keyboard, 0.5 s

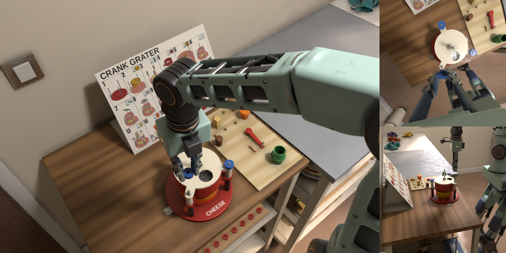R -36 641 399, 0 100 1, 90 0 43, 25. Base. Camera 889, -4 77 64, 100 5 0

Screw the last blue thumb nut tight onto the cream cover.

> a2 f48 s6 x6
